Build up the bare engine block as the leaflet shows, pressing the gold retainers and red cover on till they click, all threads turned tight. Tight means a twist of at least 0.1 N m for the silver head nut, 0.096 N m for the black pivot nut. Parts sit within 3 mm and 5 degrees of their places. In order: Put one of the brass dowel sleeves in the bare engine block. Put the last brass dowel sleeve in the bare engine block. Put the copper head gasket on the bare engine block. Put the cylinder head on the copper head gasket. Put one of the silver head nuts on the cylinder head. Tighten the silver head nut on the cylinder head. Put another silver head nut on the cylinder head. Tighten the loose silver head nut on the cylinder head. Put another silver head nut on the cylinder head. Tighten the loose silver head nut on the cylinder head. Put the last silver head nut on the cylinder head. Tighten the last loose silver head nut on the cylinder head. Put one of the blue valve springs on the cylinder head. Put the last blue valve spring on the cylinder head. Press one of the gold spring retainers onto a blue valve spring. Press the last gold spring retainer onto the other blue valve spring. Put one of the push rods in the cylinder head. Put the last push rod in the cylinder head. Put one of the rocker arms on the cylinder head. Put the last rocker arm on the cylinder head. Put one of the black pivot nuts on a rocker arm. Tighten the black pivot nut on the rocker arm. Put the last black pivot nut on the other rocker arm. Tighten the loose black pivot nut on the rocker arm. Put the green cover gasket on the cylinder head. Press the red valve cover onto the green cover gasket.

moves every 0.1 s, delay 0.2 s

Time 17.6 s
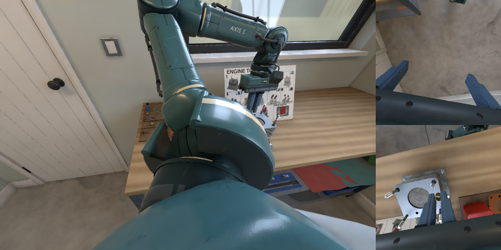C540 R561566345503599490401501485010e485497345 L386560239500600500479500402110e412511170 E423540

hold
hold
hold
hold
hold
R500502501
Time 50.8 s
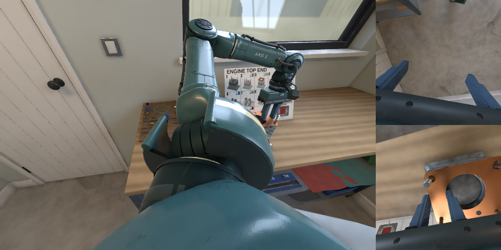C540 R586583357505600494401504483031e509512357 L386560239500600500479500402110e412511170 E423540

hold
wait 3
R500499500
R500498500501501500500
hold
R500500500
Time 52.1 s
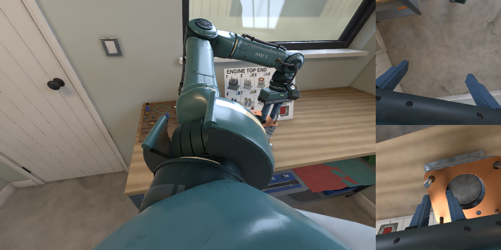C540 R586583357505600494401505484031e509512357 L386560239500600500479500402110e412511170 E423540

hold
hold
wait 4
R499499500501500500500
R499498500502500501500
R500500500
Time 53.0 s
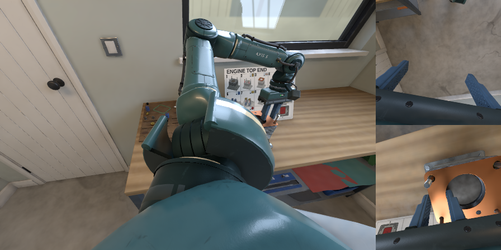C540 R586583357505600495401504484031e509512357 L386560239500600500479500402110e412511170 E423540

R500502500
R500502500
R500501500
R500502500
R500503500
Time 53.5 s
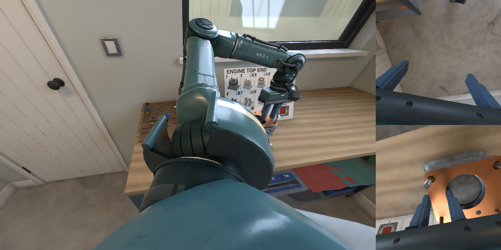C540 R585583357504600496401504484031e510512357 L386560239500600500479500402110e412511170 E423540

R500504500
R500505500
R500500500500500500500
hold
hold
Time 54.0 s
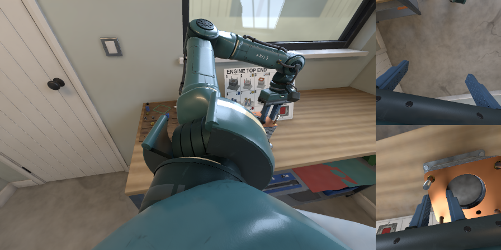C540 R586584357504600496401503484030e510512357 L386560240500600500479500402110e412511170 E423540

hold
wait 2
R500499500501500499500
R500497500502500499500
R500495500503500499500
R500496500502500499500
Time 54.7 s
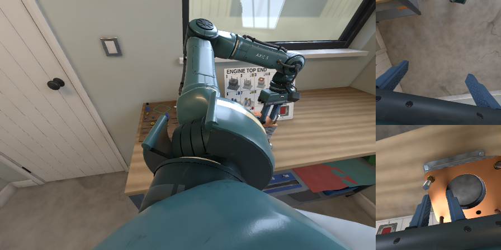C540 R585583357505600498401505484030e509511357 L386560239500600500479500402110e412511170 E423540

R500500500
R500502500
R500502500
hold
R500501499
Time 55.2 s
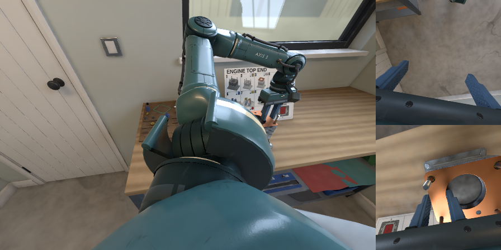C540 R586583357506600499401506485030e509511356 L386560239500600500479500402110e412511170 E423540

R500503500
R500504500
R500505500
R500500500
hold
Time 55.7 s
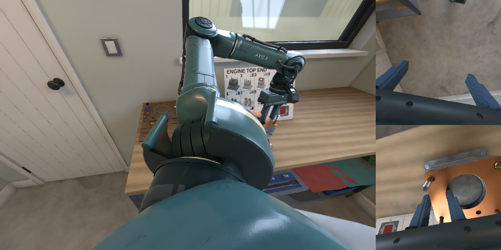C540 R586584357506600500401506484030e509511357 L386560240500600500479500402110e412511170 E423540

hold
hold
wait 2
R500500500500500500510
R500500500500500500508
hold
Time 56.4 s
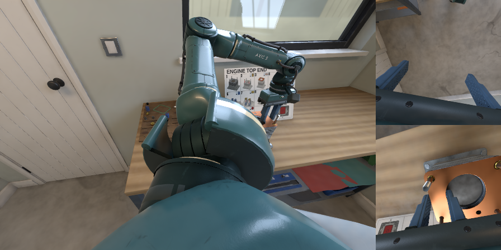C540 R586584357506600499401506485030e509511357 L386560239500600500479500402110e412511170 E423540

hold
hold
hold
R499490500
R498479500500501500526
R494470504500503500500
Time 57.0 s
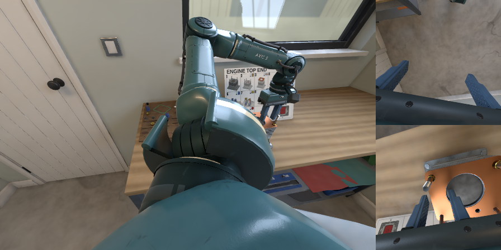C540 R585581357506600499401506485039e508511356 L386560239500600500479500402110e412511170 E423540

R487467511500506500500
R476474520500513500500
R466483528500519501500
R461490532500522501500
R460496534501522501500
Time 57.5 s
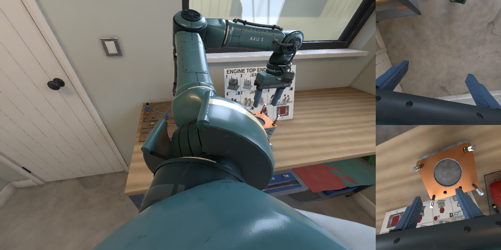C540 R575568365505600498400506503064e498507354 L386560239500600500479500402110e412511170 E423540

R460503533501522501500e474503495
R460509533501522501500e477504495
R461514532501521501500
R462516532501521501500
R462516532501521501500
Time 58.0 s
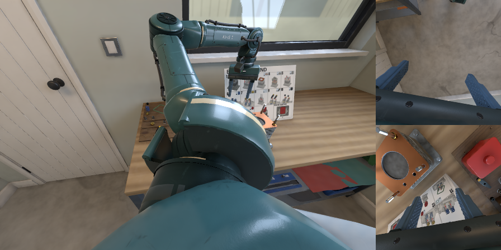C540 R553570383503600497410504543064e484510352 L386560239500600500479500402110e412511170 E423540

R461515532501521501500
R460514532502521501500e487509498
R461513533502522501500e491508499
R461512533502522501500e493509500
R461512533502522501500
